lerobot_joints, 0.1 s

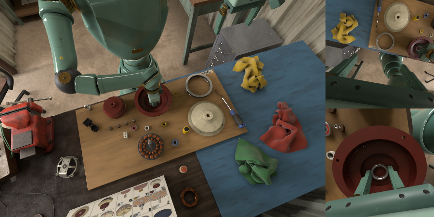R joints 80 13 -93 96 102 -102 31, 425 -5 61, 0 -1 -100, -100 9 0, 41. L joints 149 60 -114 111 163 -126 93, 407 307 398, 0 0 -100, 0 -100 0, 110. Torso joints 292. Base. Camera 770 -78 801, -36 13 -93, 34 94 0
{"right_j1.pos": 79.7, "right_j2.pos": 13.3, "right_j3.pos": -93.2, "right_j4.pos": 96.0, "right_j5.pos": 102.3, "right_j6.pos": -102.5, "right_j7.pos": 31.3, "right_grip.pos": 38, "left_j1.pos": 148.8, "left_j2.pos": 60.2, "left_j3.pos": -113.9, "left_j4.pos": 110.9, "left_j5.pos": 163.3, "left_j6.pos": -125.7, "left_j7.pos": 92.6, "left_grip.pos": 100, "t1.pos": 292.3, "forward.pos": 0.0, "left.pos": 0.0, "turn_left.pos": 0.0}

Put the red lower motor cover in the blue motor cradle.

{"right_j1.pos": 79.7, "right_j2.pos": 13.2, "right_j3.pos": -93.3, "right_j4.pos": 96.0, "right_j5.pos": 102.2, "right_j6.pos": -102.4, "right_j7.pos": 31.9, "right_grip.pos": 29, "left_j1.pos": 148.8, "left_j2.pos": 60.3, "left_j3.pos": -113.9, "left_j4.pos": 111.0, "left_j5.pos": 163.3, "left_j6.pos": -125.7, "left_j7.pos": 92.7, "left_grip.pos": 100, "t1.pos": 292.4, "forward.pos": 0.0, "left.pos": 0.0, "turn_left.pos": 0.0}
